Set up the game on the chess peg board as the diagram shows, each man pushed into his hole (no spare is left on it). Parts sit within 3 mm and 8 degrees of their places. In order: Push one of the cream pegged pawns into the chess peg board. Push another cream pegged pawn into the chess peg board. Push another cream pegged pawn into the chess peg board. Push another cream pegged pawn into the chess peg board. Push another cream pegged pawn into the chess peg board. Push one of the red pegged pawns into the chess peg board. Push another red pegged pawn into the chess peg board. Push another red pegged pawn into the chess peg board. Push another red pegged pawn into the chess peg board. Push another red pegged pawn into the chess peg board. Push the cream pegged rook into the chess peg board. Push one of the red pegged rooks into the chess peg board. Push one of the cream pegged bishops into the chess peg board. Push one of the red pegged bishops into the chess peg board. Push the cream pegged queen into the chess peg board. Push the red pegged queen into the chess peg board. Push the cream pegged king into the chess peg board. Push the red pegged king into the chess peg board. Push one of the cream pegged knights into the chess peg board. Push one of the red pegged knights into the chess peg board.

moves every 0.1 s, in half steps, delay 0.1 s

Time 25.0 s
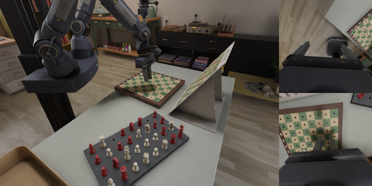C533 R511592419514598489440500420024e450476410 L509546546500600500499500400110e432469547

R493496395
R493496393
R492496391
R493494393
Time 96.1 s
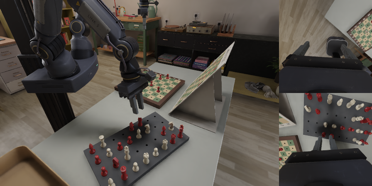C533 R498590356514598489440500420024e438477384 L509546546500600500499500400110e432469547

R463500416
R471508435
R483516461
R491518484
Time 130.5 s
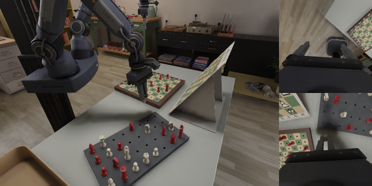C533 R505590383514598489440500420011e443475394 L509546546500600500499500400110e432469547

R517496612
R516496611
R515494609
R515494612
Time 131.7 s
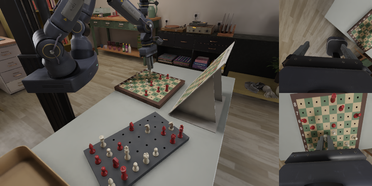C533 R516589456514598489439500420011e453480434 L509546546500600500499500400110e432469547

R510536571
R504548541
R500540514
R500524503
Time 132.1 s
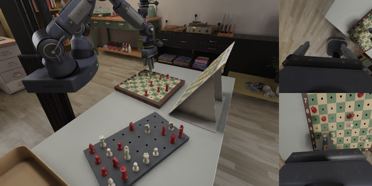C533 R518597469514598489440500420011e457488446 L509546546500600500499500400110e432469547

R499510496
hold
hold
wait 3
R498498497
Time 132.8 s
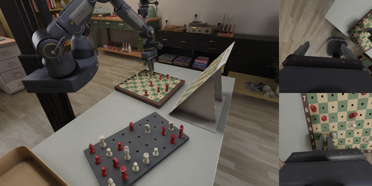C533 R519599469514598489440500420011e458490447 L509546546500600500499500400110e432469547

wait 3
R499506498
R499516498
R499520498
R497518500
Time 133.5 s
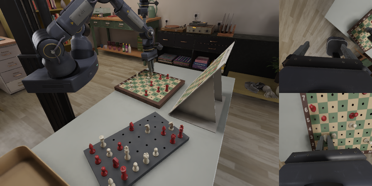C533 R519601469514598489440500420011e458491447 L509546546500600500499500400110e432469547

R499516498
R498516497
R499520496
R499522496e513516498
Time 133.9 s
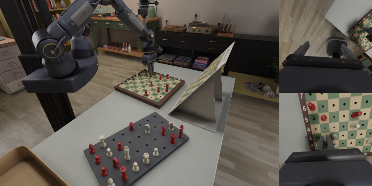C533 R519604469514598489440500420011e460493448 L509546546500600500499500400110e432469547

R499524496
hold
hold
hold
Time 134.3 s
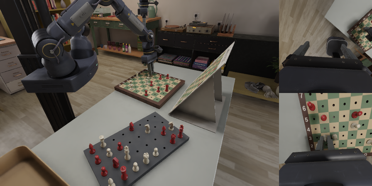C533 R519604469514598489440500420011e460493447 L508546546500600500499500400110e433469547

R498514497
R499504498500500500512
R499502498
hold
hold
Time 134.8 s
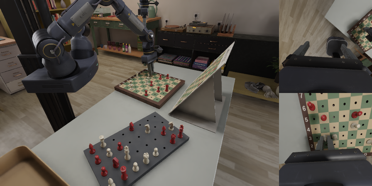C533 R519604469514598489440500420011e460493447 L509546546500600500499500400110e432469547

hold
hold
R496496498
R497484500
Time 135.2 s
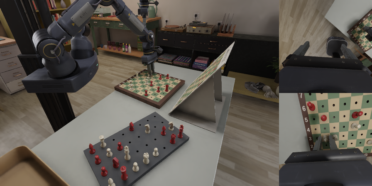C533 R519605469514598489440500420023e460493448 L509546546500600500499500400110e432469547

R499470498
R499448491
R498434477
R500446441
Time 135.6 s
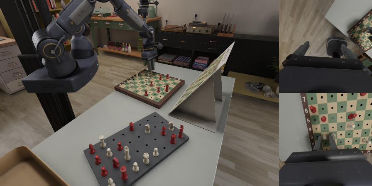C533 R519597468514598489440500420023e458490446 L509546546500600500499500400110e432469547

R502470406
R503488386
R502494384
R501496387
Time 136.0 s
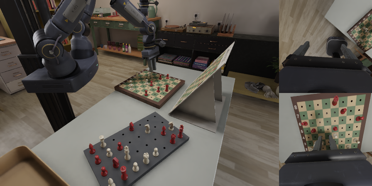C533 R519591448514598490440500420023e455483434 L509546546500600500499500400110e432469547

R503496388
R502498384
R502498384
R503496386
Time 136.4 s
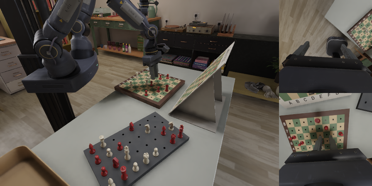C533 R520591424514598490440500420023e455480420 L509546546500600500499500400110e432469547

R503496386
R503496386
R503496386
R503498386
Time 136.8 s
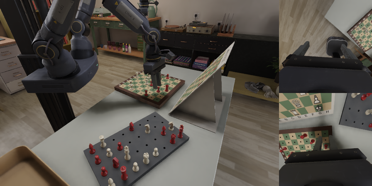C533 R521590399514598490440500420023e453480406 L509546546500600500499500400110e432469547

R503496386
R503496388
R503496388
R502498384
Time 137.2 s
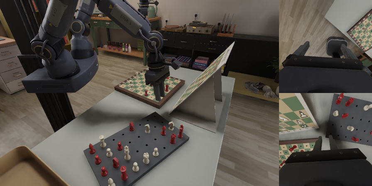C533 R522589372514598490440500420023e452484391 L509546546500600500499500400110e432469547

R503498388
R501502404
R501508421
R501516453
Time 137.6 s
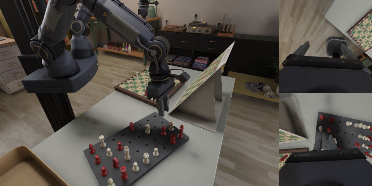C533 R523590350514598490440500420023e452491381 L509546546500600500499500400110e432469547

R498520480
R499512496
R498504501
R498500501
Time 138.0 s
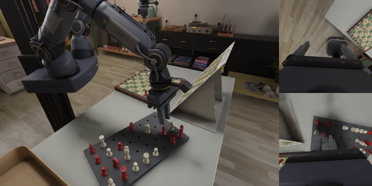C533 R523593347514598490440500420023e453493379 L509546546500600500499500400110e432469547

hold
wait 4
R500498503
hold
R500498503
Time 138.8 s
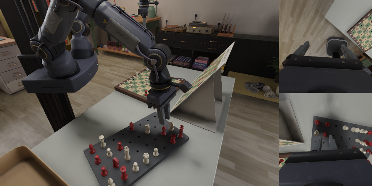C533 R523594348514598489440500420023e453493379 L509546546500600500499500400110e432469547

hold
hold
R497516502
R498536504
R498552504e515530490
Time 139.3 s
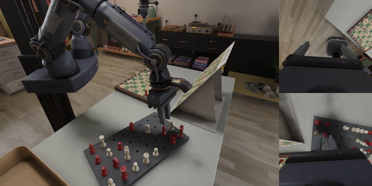C533 R523595348514598489440500420023e454494380 L509546546500600500499500400110e432469547

R500554503
R498542501
R497524500
R497508500
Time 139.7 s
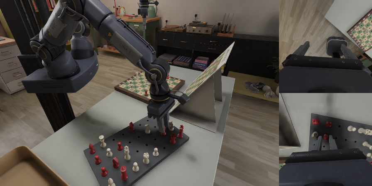C533 R523606349514598490440500420023e457500378 L509546545500600500499500400110e432469547

hold
hold
R498498501500500500476
hold
hold
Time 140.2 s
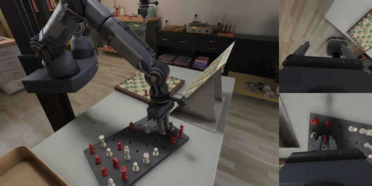C533 R523607348514598490440500420023e457500378 L509546546500600500499500400110e432469547

hold
hold
hold
R498490501
R498478501
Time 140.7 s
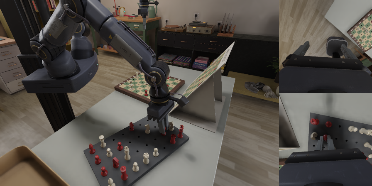C533 R523606348514598490440500420012e457500378 L509546546500600500499500400110e432469547

R500460503
R500440507
R504436527
R511446561
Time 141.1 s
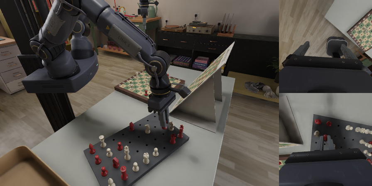C533 R524596351514598490440500420012e454494380 L509546545500600500499500400110e432469547

R517464588
R521478600
R521490603
R521492603
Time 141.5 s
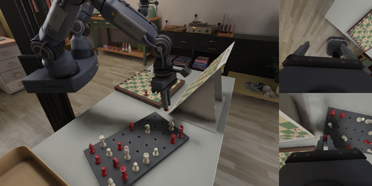C533 R528591368514598489440500420012e455489388 L509546546500600500499500400110e432469547

R522492604
R521492603
R521492603
R522492604
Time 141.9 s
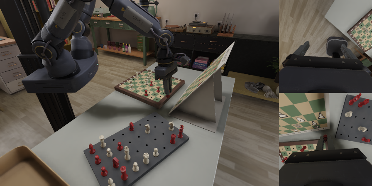C533 R533589393514598489440500420012e459488402 L509546546500600500499500400110e432469547

R522492602
R523492603
R521492600
R521492600
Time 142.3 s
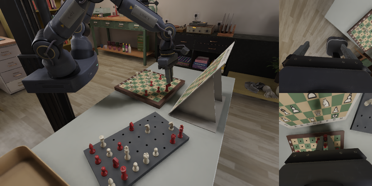C533 R538588416514598489440500420012e463489415 L509546546500600500499500400110e432469547

R519494601
R521494603
R521504600
R519522594
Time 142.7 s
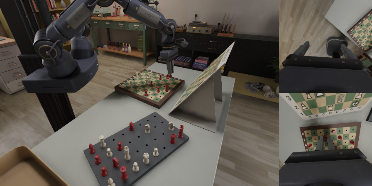C533 R543587435514598489440500420012e465493424 L509546546500600500499500400110e432469547

R515540575
R509550545
R503546518
R501532504
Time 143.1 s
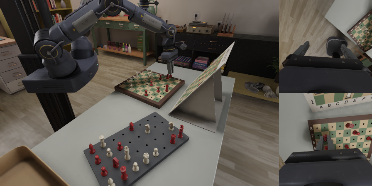C533 R546597449514598489440500420012e470504435 L509546546500600500499500400110e432469547

R499516498
hold
hold
hold
hold
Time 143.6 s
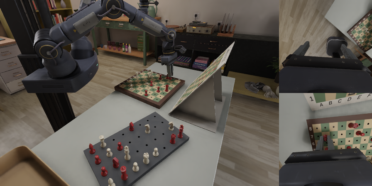C533 R546599449514598489440500420012e471505435 L509546546500600500499500400110e432469547

hold
R498498497
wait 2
R499498498
hold
R497500500
R497508500
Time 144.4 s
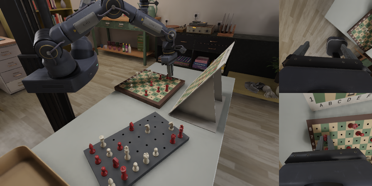C533 R546599449514598489440500420012e471505435 L509546546500600500499500400110e432469547

R497516500
R497518500
R497518500
R496516498
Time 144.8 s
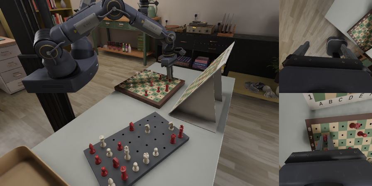C533 R546603449514598489440500420012e472507435 L509546546500600500499500400110e432469547

R498516497
R499520498
R500522497
R500522497
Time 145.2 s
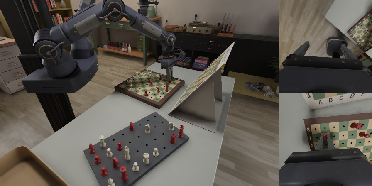C533 R546604449514598490440500420012e472508435 L508546546500600500499500400110e432469547

hold
hold
hold
R499512498
R499504498500500500512
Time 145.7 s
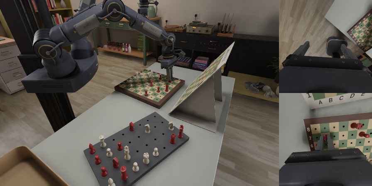C533 R546604449514598489440500420012e472508435 L508546546500600500499500400110e433469547

R497502500
hold
hold
R499494498
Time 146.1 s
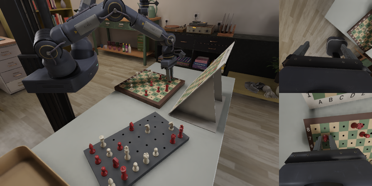C533 R546605449514598489439500420024e472508435 L509546546500600500499500400110e432469547

R499482498
R497470500
R495448496
R489436488
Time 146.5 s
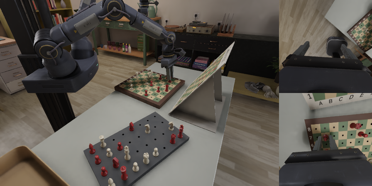C533 R546602449514598489440500420024e471506435 L509546546500600500499500400110e432469547

R470450457e478448464
R450472428e471440447
R438488411e467440442
R436494408500500500503
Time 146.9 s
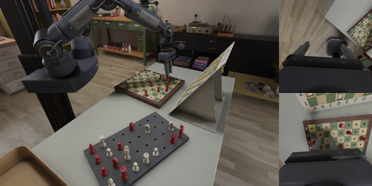C533 R540592441514598489440500420024e466494428 L509546546500600500499500400110e432469547

R436496408
R436496408
R437496410
R436498408
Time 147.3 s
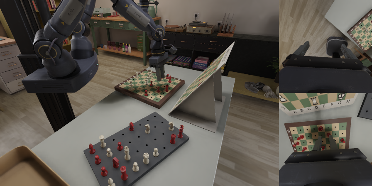C533 R527591421515598490440500420027e458483417 L509546546500600500499500400110e432469547

R438498411
R437496410
R437496410
R437496413
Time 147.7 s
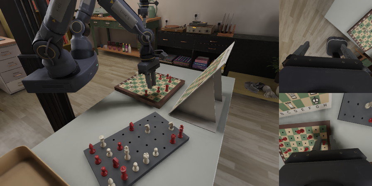C533 R513591402514598490440500420027e449477405 L509546546500600500499500400110e432469547

R437496413
R438496411
R437498410
R438496411
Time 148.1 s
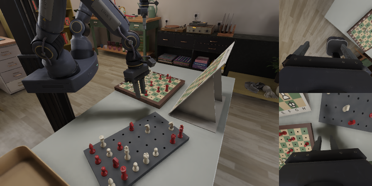C533 R500590383514598490440500420027e440473395 L509546546500600500499500400110e432469547

R438496411
R438496411
R436496408
R437496413
